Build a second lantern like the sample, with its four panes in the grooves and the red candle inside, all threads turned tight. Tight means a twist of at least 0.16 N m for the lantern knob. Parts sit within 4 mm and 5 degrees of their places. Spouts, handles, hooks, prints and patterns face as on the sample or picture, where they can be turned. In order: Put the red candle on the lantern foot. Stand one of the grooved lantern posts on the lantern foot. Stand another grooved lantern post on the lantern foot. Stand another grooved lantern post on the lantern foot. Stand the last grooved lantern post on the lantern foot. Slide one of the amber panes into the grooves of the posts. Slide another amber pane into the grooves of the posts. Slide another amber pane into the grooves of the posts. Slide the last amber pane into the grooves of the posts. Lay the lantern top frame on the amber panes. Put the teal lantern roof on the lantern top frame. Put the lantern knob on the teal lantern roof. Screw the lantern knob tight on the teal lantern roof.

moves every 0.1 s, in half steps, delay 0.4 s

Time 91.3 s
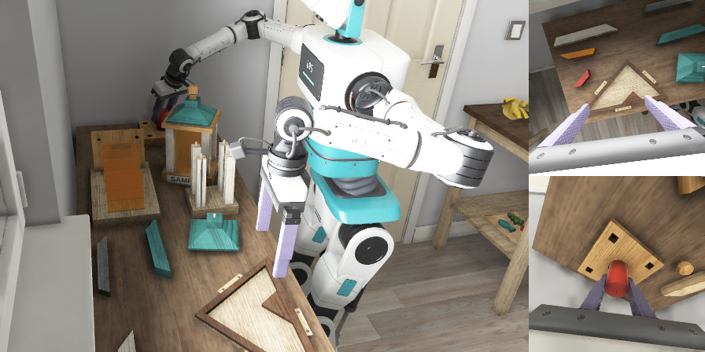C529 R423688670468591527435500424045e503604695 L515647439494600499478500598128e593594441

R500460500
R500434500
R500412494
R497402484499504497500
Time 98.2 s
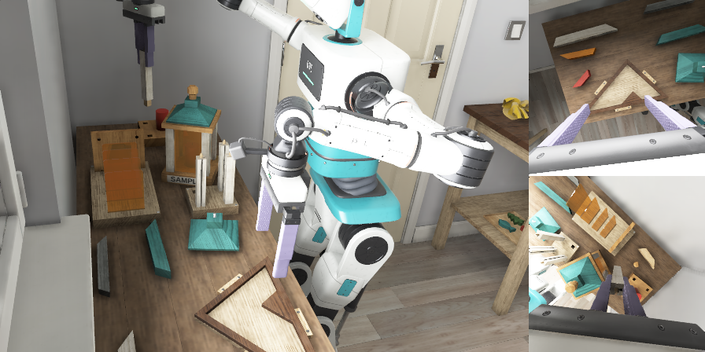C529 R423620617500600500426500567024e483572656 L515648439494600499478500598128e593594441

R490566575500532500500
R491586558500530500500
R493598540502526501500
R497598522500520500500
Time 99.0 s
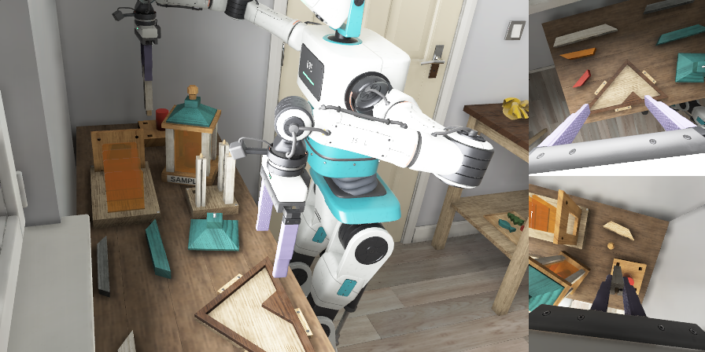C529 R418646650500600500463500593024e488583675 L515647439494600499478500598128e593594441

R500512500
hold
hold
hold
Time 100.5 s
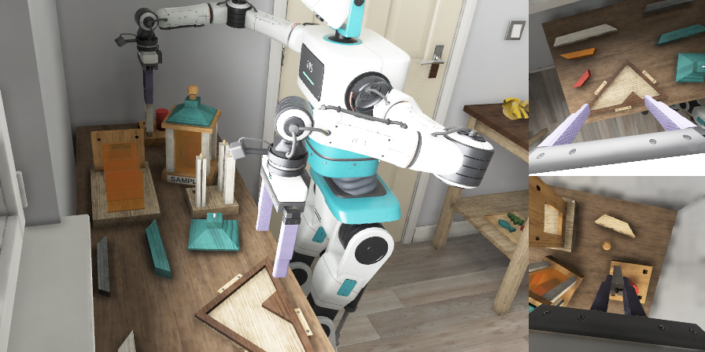C529 R418664651499600500467500594024e488592678 L515647439494600499478500598128e593594441

R499540502
R499540502
R499536502
R499532502
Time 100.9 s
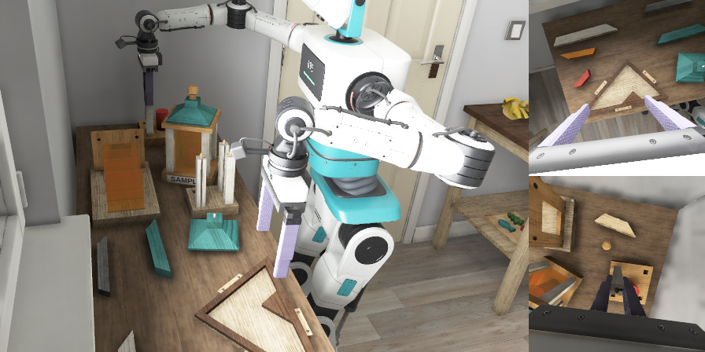C529 R418665651499600500467500594024e488593678 L516647439494600499478500598128e593594441

R499532502
hold
R499526502
R501520503
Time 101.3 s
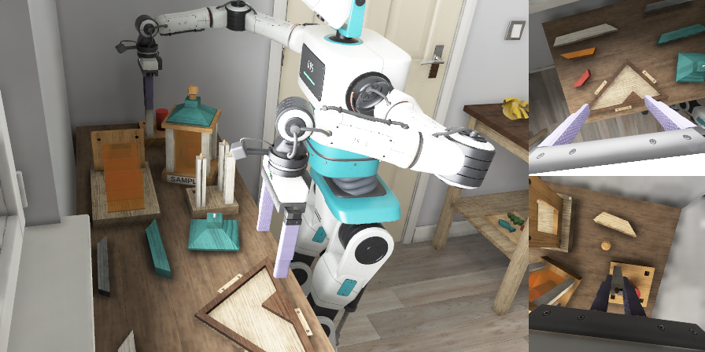C529 R418669651499600500467500594024e488594678 L516648439494600499478500598128e593594441

R502514501
R502510501
R502508501
hold
hold
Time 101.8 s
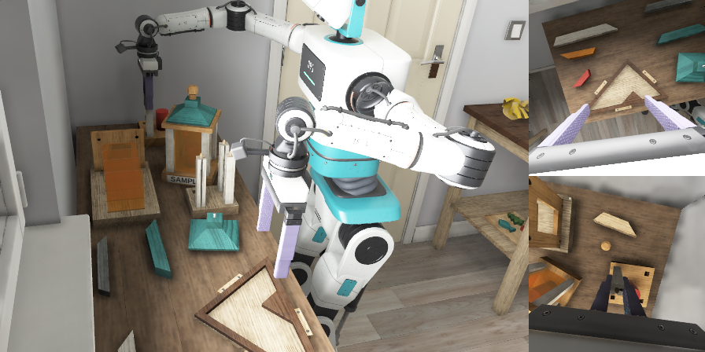C529 R418669651499600500467500594024e488594678 L516648439494600499478500598128e593594441

R500500500500500500500
hold
hold
hold
R500500500500500500516
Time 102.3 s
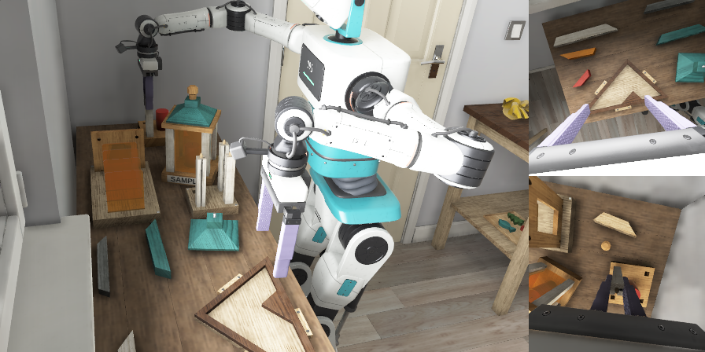C529 R418669651499600500467500594024e488594678 L515647439494600499478500598128e593594441

hold
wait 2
R500496500
R500482500
R500460500
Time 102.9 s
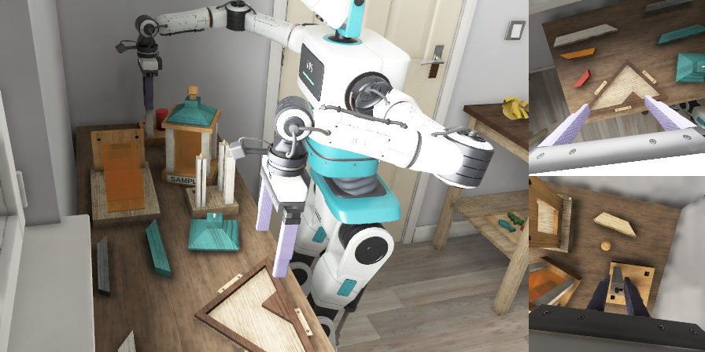C529 R418669651499600500467500594040e488594678 L515647439494600499478500598128e593594441

R500436500
R507426498
R522434492
R544452489
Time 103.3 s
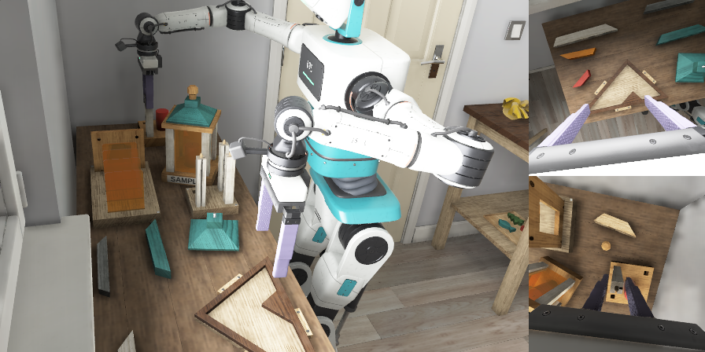C529 R418666651499600500467500594040e488593678 L515647439494600499478500598128e593594441

R573468483
R597478476
R604486472
R604490467
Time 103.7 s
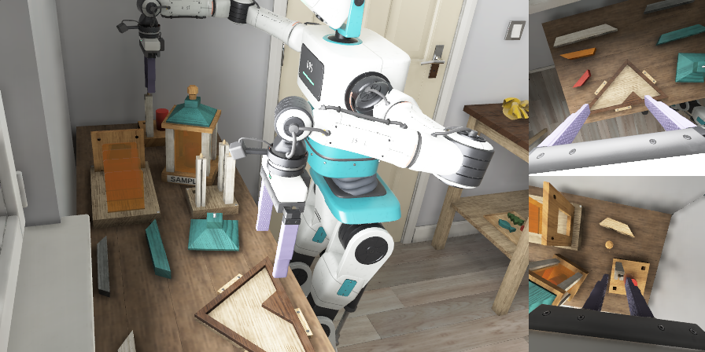C529 R421651650498600500467500594040e490588679 L515648439494600499478500598128e593594441

R602492460499502496500e535496529
R598490453
R595490443
R589490435
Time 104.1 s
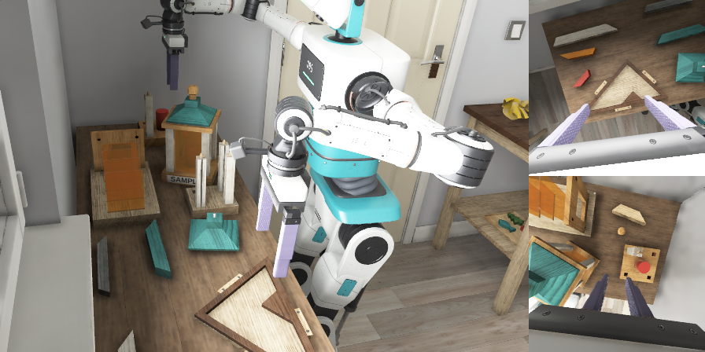C529 R439647646498600500467499594040e500587690 L515647439494600499478500598128e593594441

R582490426
R572490417
R564490410499502497500e463462454
R553490404e455456439
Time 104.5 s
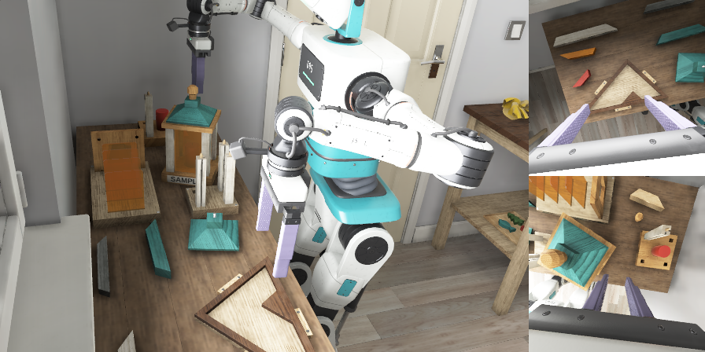C529 R462644634498600500468499595040e506586695 L515647439494600499478500598128e593594441

R543490398e450458424
R533490395e449462413
R524490392e452464404
R516496391e458470399
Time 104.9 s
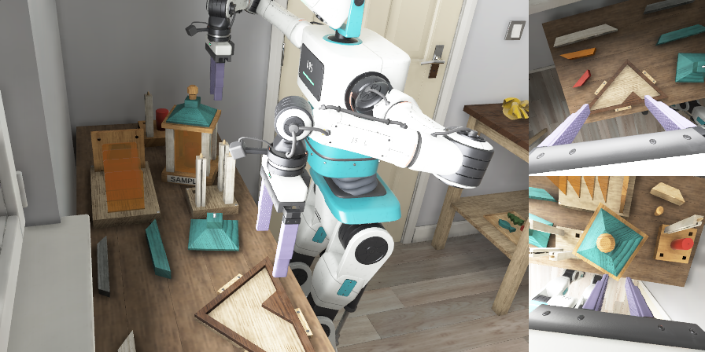C529 R476642618499600500469499595040e501581689 L515647439494600499478500598128e593594441

R511508392
R509528399498502499500
R506558420
R503582446
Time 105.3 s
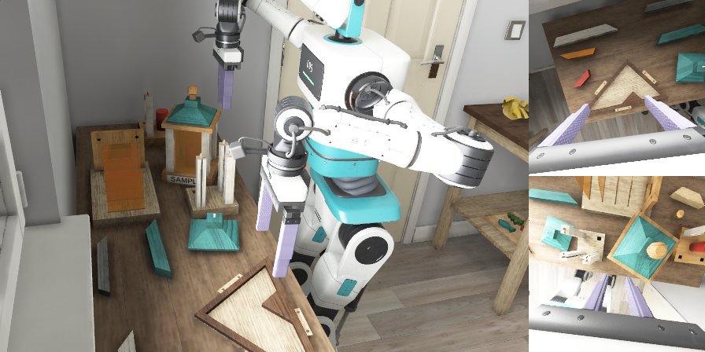C529 R484640593499600501469499595040e490572670 L515647439494600499478500598128e593594441

R501592473498500499500
R499588491
R500568500
R499546502
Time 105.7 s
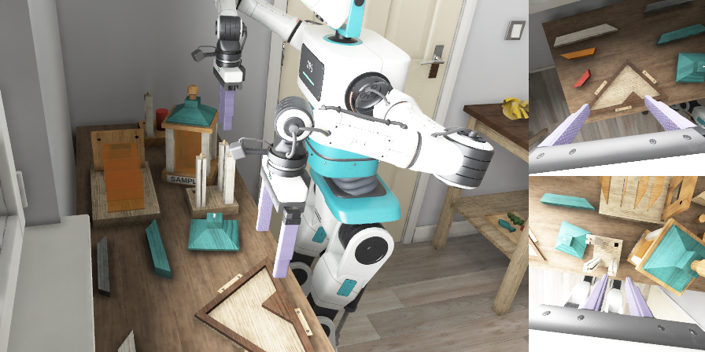C529 R486646575500600501470499595040e482571649 L515648439494600499478500598128e593594441

R500532500
R500524500
hold
hold
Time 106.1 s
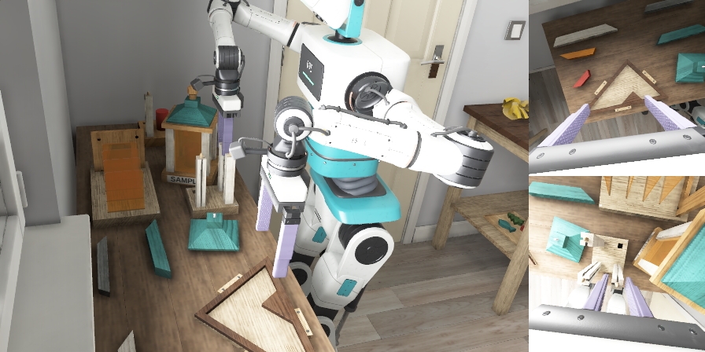C529 R486665571500600500470500595040e478579643 L515647439494600499478500598128e593594441

hold
hold
R500500500500500500460
hold
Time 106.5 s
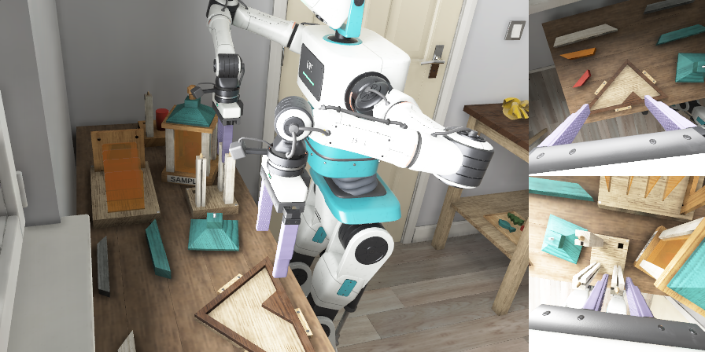C529 R486670571500600500470500595040e477582643 L515647439494600499478500598128e593594441

hold
hold
hold
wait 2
R500490500e504488501
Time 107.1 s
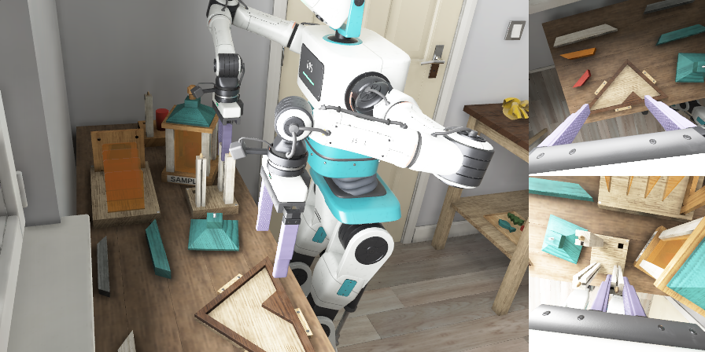C529 R486669571500600500470500595024e477582643 L515647439494600499478500598128e593594441

R500476500
R500456500
R499438502
R501420509
R504406518
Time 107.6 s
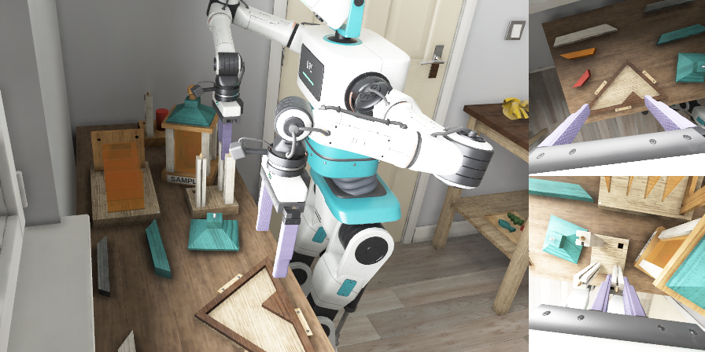C529 R486668571500600500470500595024e478581643 L515648439494600499478500598128e593594441

R511406535
R516416554
R520434572
R526454587e539488585
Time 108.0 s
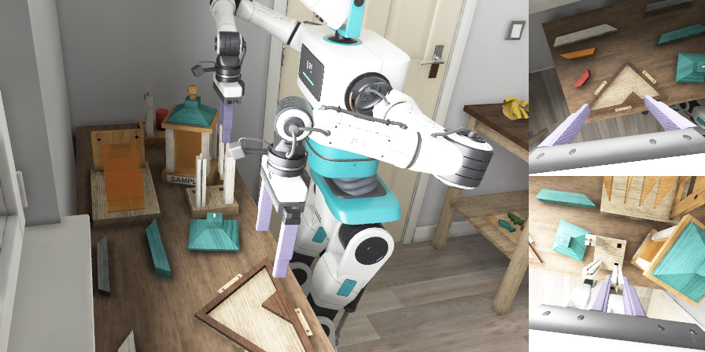C529 R486653572500600500470500595024e480575646 L515648439494600499478500598128e593594441

R527474596503498499500e541502592
R527492602e546516596
R526504604
R524510603
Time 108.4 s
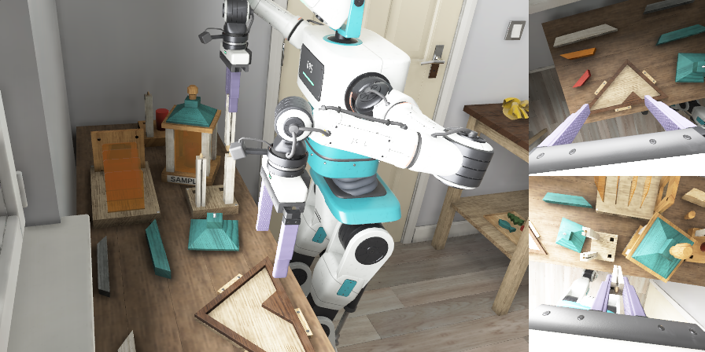C529 R490636585500600499470501595024e486568659 L515648439494600499478500598128e593594441

R518514603
R509514604
R498516605
R490516604
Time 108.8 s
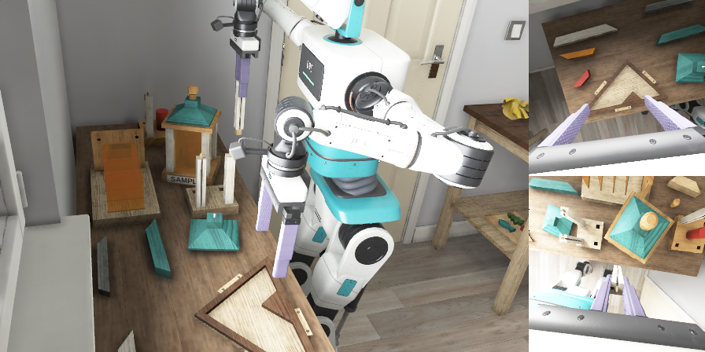C529 R495634605500600500469500595024e497571680 L515648439494600499478500598128e593594441

R478516602502498501500
R466516600
R453516596
R440516590
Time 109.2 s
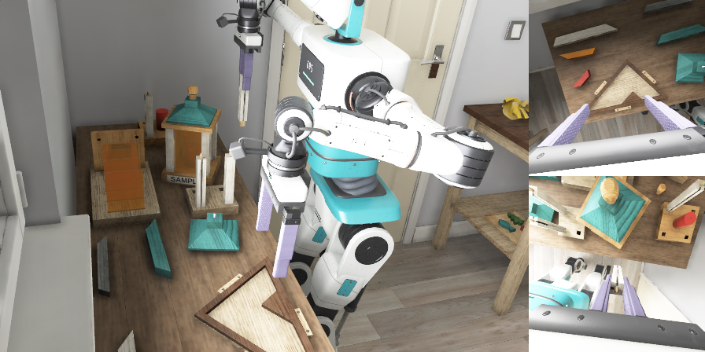C529 R497637627500600499469501595024e513585699 L515647439494600499478500598128e593594441

R431516580
R425516574502500501500
R416516569
R409514562
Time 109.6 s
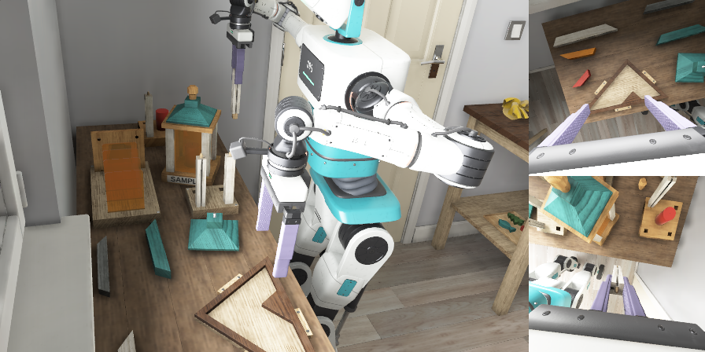C529 R489641651500600499468501595024e529598709 L515647439494600499478500598128e593594441

R406514555
R403514550e456476481
R402514547502498501500
R401514549
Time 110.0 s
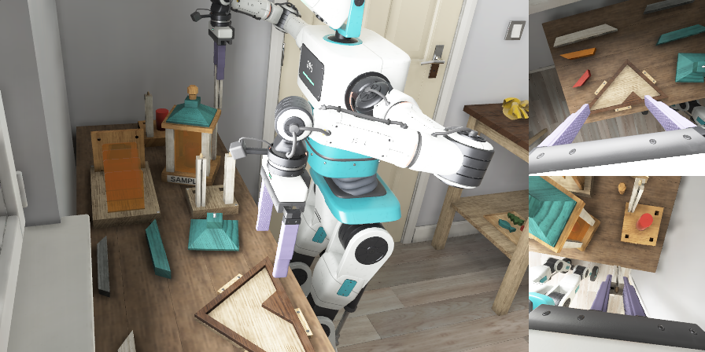C529 R475643665501600499468501595024e531600709 L515647439494600499478500598128e593594441

R404524546
R409534543503500503500
R432548534
R459558520
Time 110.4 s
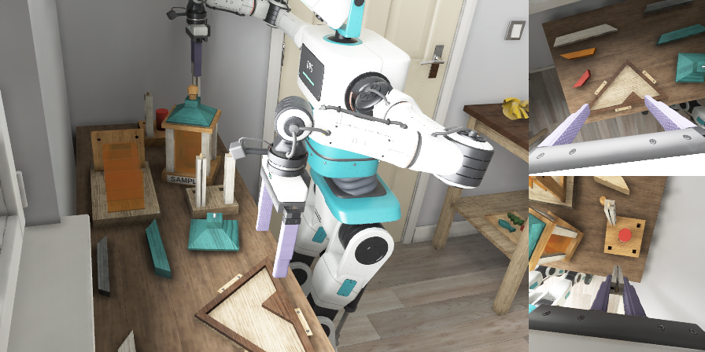C529 R452646677502600499467502594024e521595705 L515647439494600499478500598128e593594441

R482552511
R492536504
R497520501
hold
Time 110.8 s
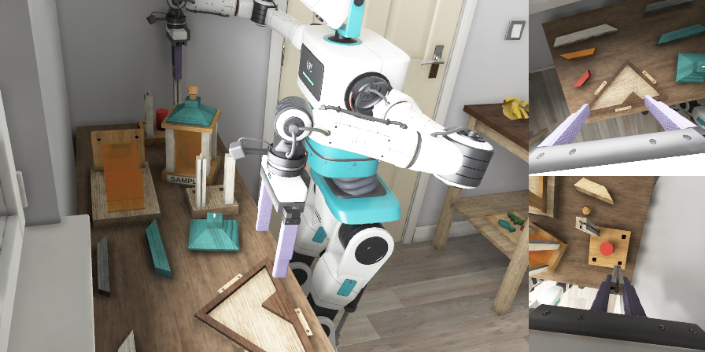C529 R436654685501600499467501594024e510593699 L515648439494600499478500598128e593594441

hold
hold
hold
R500504500
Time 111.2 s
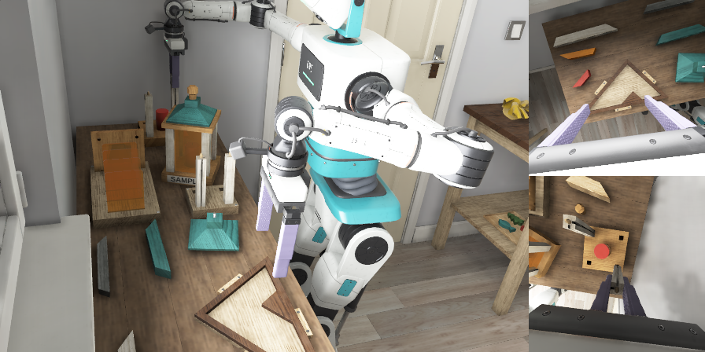C529 R435661686500600500467500594024e508595699 L515647439494600499478500598128e593594441

R498510499499500502500
R500512500
R500510500
R500512500
R500514500
R500518500
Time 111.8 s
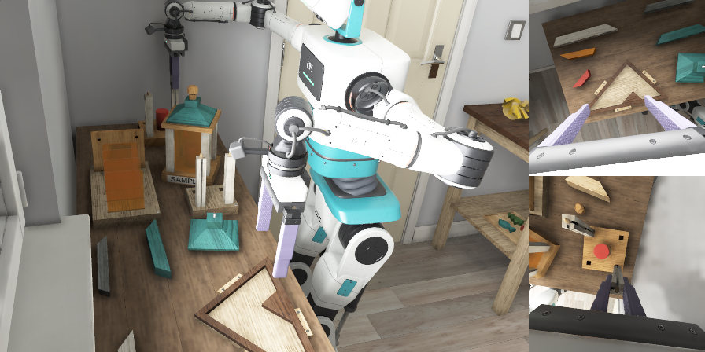C529 R434662686500600500467500594024e509595699 L515648439494600499478500598128e593594441

R500526500
R499532502
R499536502
R499540502
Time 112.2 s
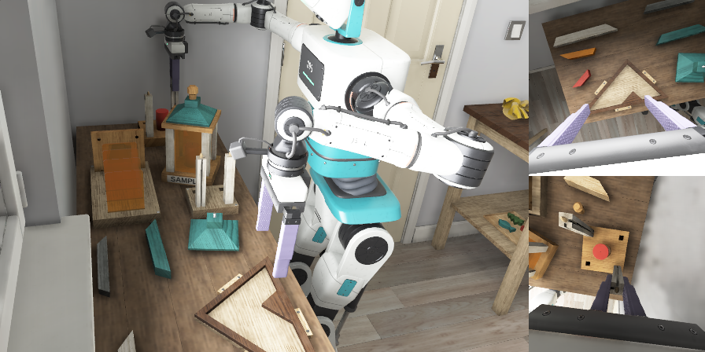C529 R434664686499600500467500594024e509596699 L515647439494600499478500598128e593594441

R499540502
R499536502
R501532503
R501534503
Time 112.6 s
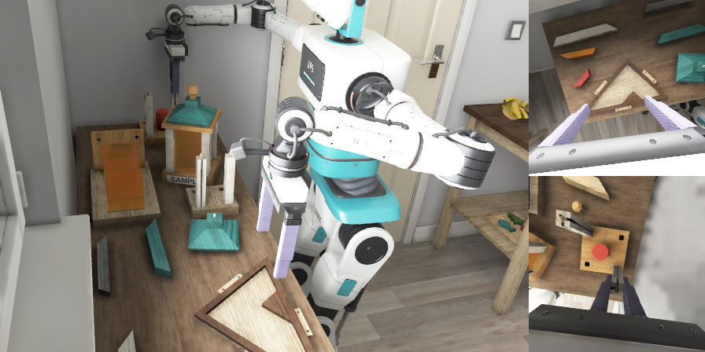C529 R434667686499600500467500594024e508597699 L516648438494600499478500598128e593594441

hold
R501528503e496500499
R501522503e496498499
R502516501e498498499 Le500504500
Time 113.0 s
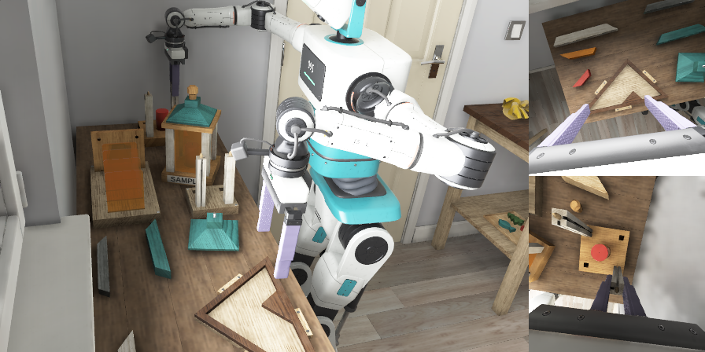C529 R434669685499600500467500594024e508597699 L516648438494600499478500598128e593594441

R504510501
hold
hold
hold
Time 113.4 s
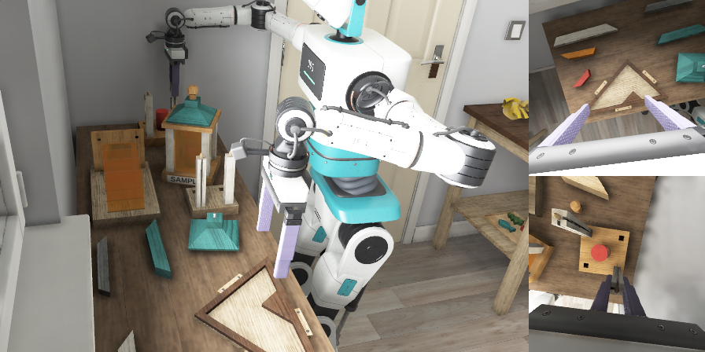C529 R434669686498600500467500594024e508597699 L516648438494600499478500598128e593593441

hold
R500502500500500500500
hold
hold
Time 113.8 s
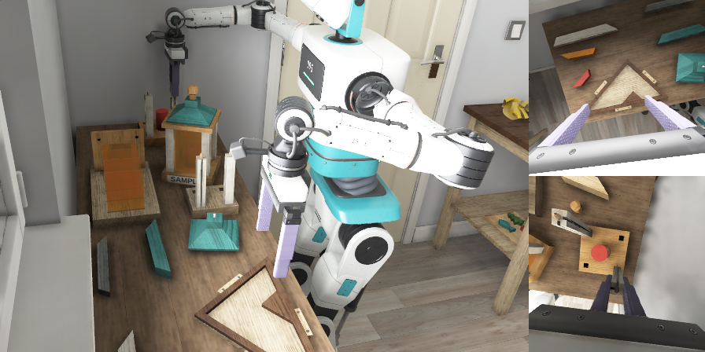C529 R434669685498600500467500594024e509597699 L515647439494600499478500598128e593594441

hold
R499502502500500500516
hold
hold
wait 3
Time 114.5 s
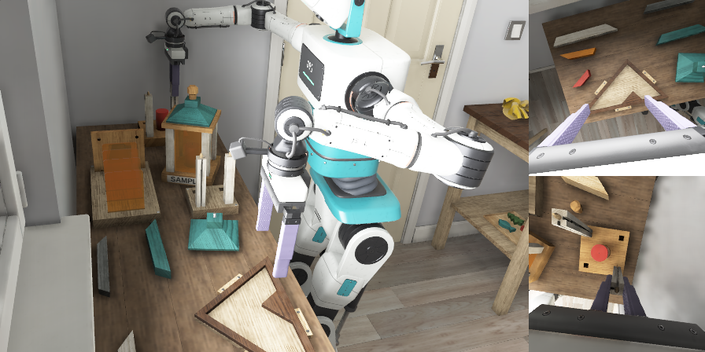C529 R434669685498600500467500594024e509597699 L515647439494600499478500598128e593594441

R501494498
R501480498
R500458500
R502432501
R504414495
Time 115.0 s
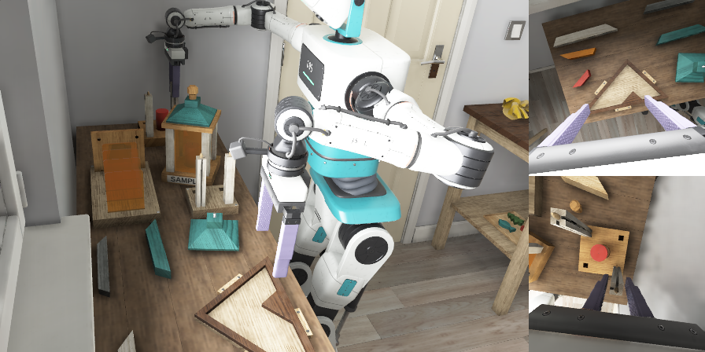C529 R434669686498600500467500594040e509597699 L515647439494600499478500598128e593594441

R515412480
R530424462
R550450441
R563474424
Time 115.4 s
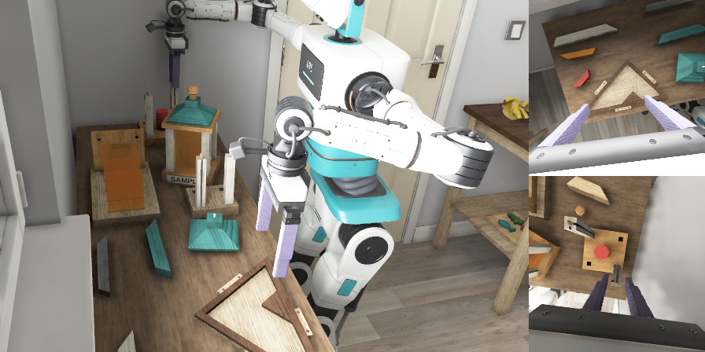C529 R434657686498600500467500594040e509595699 L515647439494600499478500598128e593594441

R568492417
R567500413499502497500
R565504412e508494503
R566508410
